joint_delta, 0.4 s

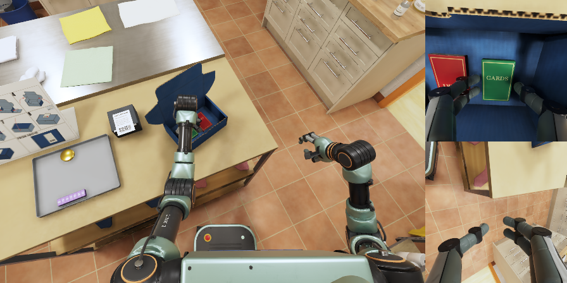R joints 8 30 132 36 -104 4, 482 -271 1035, 48 13 -87, 81 32 50, 24, tips 0 -21 145, 12 20 147, -12 20 146. L joints 38 -6 69 -9 -103 -49, 622 206 911, 8 7 -99, -64 77 0, 58, tips 0 40 145, 12 -36 147, -12 -36 147. Torso joints 760. Base. Camera 169 111 1780, 41 -2 -91, -1 -100 2

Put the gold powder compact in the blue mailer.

R500500501499499500501t500500500i500500500m500500500 L499503654499405469514t500506500i500491500m500491500 B500500500
